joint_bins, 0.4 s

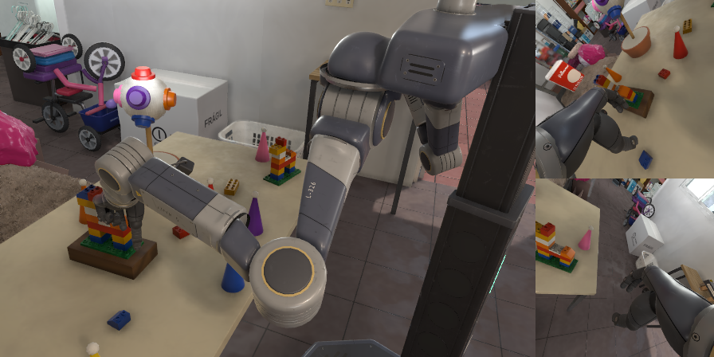R joints 86 29 -49 123 36 -101 -4, 375 -390 952, 0 0 -100, 98 -18 0, 50, tips 15 14 125, 24 79 125, 6 79 125, -10 40 66, -21 39 60. L joints 101 63 -82 98 82 -68 -30, 403 436 911, 0 -1 -100, -94 34 0, 56, tips 15 -11 124, 24 -82 125, 7 -82 125, -10 -40 66, -21 -39 60. Torso joints 574. Base. Camera -206 799 1422, 53 -69 -49, -77 -63 5

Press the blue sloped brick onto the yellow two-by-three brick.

128 128 128 128 128 128 128 134 128 128 128 128 128 128 128 128 128 128 128 128 128 128 128 110 129 135 79 163 107 41 148 128 128 128 128 128 128 128 128 128 128 128 128 128 128 128 128 128 128 128
